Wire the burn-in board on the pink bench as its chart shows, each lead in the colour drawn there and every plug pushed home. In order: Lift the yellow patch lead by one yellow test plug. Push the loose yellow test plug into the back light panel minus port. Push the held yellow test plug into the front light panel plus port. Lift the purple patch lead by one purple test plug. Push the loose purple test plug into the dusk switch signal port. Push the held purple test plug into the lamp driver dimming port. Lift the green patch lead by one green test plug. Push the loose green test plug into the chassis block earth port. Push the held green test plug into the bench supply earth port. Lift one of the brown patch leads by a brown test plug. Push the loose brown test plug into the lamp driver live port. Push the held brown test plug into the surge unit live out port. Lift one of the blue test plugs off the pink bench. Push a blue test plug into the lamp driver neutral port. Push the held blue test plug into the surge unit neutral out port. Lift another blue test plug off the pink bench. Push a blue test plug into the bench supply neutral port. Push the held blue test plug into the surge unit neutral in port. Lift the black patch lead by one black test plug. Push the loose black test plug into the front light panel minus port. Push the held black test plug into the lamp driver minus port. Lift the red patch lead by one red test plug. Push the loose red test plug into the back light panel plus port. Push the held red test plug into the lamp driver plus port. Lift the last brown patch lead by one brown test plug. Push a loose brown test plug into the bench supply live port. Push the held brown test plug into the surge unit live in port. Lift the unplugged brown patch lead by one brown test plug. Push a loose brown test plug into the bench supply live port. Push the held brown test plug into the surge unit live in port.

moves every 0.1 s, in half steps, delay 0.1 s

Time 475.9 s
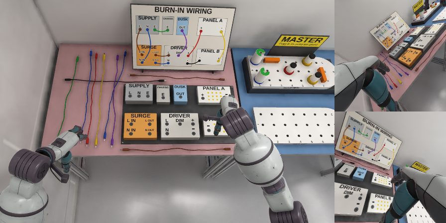C565 R577742354501600500532500595119t521486652i530630654m506630655e633747255 L431746315500600500468500405119t521513652i530370654m506370654e393759205

hold
R500486500e484502499 L500490500
R500462500502500500500e458498493 L500470500502500498500e494472498
R498440500504500498500e439486484 L500450500504500498500e490454495
R498440498e435476478 L498446498e490446495
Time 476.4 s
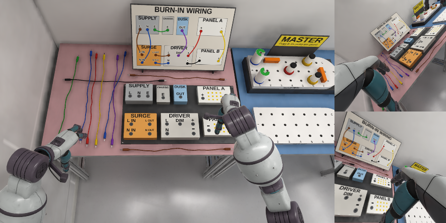C565 R577736354500600501532499595119t521486652i530630654m506630655e629747255 L431742316501600501468502405119t521513652i530370654m506370654e393757206

R498460498e436478472 L498460498e492450495
R500492500498500500500e438494470 L500480500498500502500e494460494
R500518502496500500500e447514476 L502502502496500502500e494478494
Re469522488
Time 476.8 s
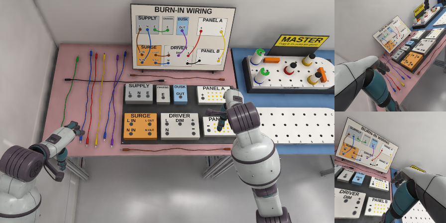C565 R577729354500600501531499595119t521486652i530630654m506630655e616742250 L431734315501600501468501405119t521513652i530370654m506370654e391747205

R502514502 L500506500
R500490502 L500494500
hold
hold
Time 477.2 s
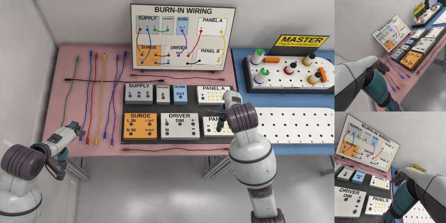C565 R577731354501600500531500595119t521486652i530630654m506630655e612745249 L431736315501600500468500405119t521513652i530370654m506370654e391746204

Li498500500m500510500
Li496500500m500537493
Li493500499m501564468
Li494500499m502559450
